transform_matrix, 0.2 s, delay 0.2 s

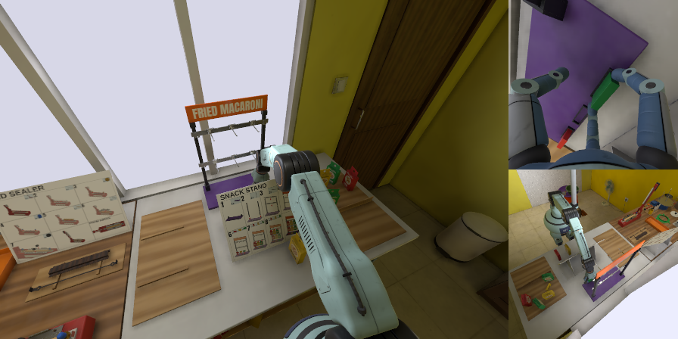R 714 -92 828, 26 2 -97, -97 0 -26, 71, tips 0 -49 147, 36 19 147, -37 20 147. Base. Camera 47 180 1578, 70 -26 -66, -35 -94 0
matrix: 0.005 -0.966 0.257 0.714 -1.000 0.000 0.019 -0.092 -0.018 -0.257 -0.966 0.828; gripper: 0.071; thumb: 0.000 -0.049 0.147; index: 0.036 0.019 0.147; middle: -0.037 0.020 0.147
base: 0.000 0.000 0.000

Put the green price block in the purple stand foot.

matrix: 0.005 -0.966 0.258 0.714 -1.000 0.000 0.019 -0.093 -0.018 -0.258 -0.966 0.828; gripper: 0.074; thumb: 0.000 -0.047 0.147; index: 0.038 0.020 0.147; middle: -0.039 0.021 0.147
